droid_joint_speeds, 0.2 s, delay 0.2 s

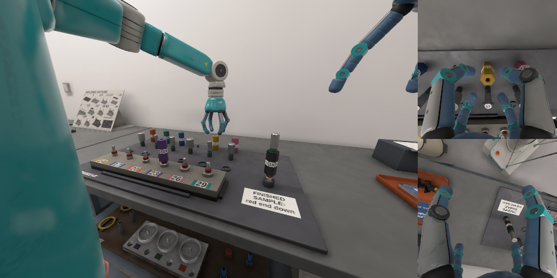R joints 105 19 -67 77 102 -98 -8, 417 45 1094, 0 0 -100, 0 100 0, 126, tips 0 -73 123, 72 0 123, 0 72 123, -72 0 123. L joints 90 76 -102 78 -70 71 -2, 508 472 944, -1 -2 -100, 96 -28 0, 53, tips 0 33 123, 33 0 123, 0 -33 123, -33 0 123. Torso joints 442. Base. Head 50 18. Camera 137 72 1080, 61 73 -30, 77 -64 0

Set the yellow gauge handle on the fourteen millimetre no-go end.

[0.00, 0.00, 0.00, 0.01, 0.00, 0.00, 0.01, 0.00, 0.000, 0.000, 0.000, 0.000, 0.000, 0.000, 0.000, 0.000, 0.000, 0.000, 0.000, 0.000, -0.02, 0.01, 0.00, 0.03, -0.01, -0.03, 0.01, 0.62, 0.000, -0.025, -0.001, -0.018, 0.000, 0.000, 0.000, 0.016, 0.000, 0.020, 0.000, 0.000, 0.000, 0.000, 0.000, 0.00, 0.00, 0.00]
